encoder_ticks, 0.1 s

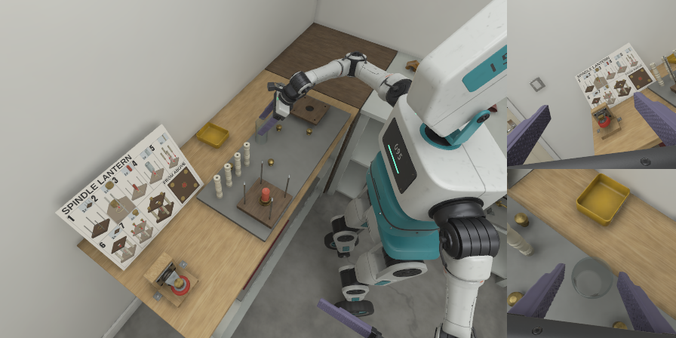R joints 38 70 -37 118 -123 78 44, 504 -365 118, 49 -4 -87, -8 -100 0, 80. L joints -11 35 58 116 108 -75 114, 418 418 315, 83 -55 -7, -53 -75 -40, 128. Torso joints 396. Base. Camera 553 500 1012, -1 -58 -82, -100 0 2
2482,2847,1623,3393,648,2932,2552,80,1928,2443,2704,3367,3279,1193,3342,128,396,0,0,2048

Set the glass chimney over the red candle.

2482,2846,1623,3393,647,2932,2552,45,1928,2443,2704,3366,3279,1193,3342,128,396,0,0,2048
